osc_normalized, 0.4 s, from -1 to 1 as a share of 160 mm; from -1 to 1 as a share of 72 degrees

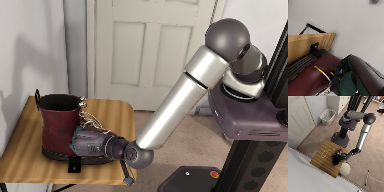R 595 172 115, 26 -92 -30, 95 31 -10, 1, tips 18 33 106, 19 55 108, 6 43 68, -10 41 60, -21 40 54. Base. Camera 507 815 748, -10 -80 -59, -99 5 11

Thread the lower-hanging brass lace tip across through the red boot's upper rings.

[0.000, 0.000, 0.000, 0.000, 0.000, 0.000, 0.87, -0.003, 0.007, -0.004, -0.003, 0.017, -0.001, 0.001, 0.000, 0.035, 0.000, -0.006, 0.029, -0.007, -0.008, 0.022, 0.000, 0.000, 0.000]
